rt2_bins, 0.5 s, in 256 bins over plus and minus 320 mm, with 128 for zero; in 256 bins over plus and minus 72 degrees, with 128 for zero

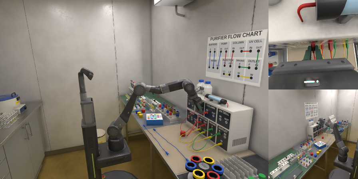R 689 -306 224, 48 -1 -88, -1 -100 0, 13. Base. Camera -111 -1290 683, 26 94 -23, 96 -28 -4

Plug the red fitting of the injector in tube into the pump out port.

0 126 128 127 128 128 128 191 128 128 128
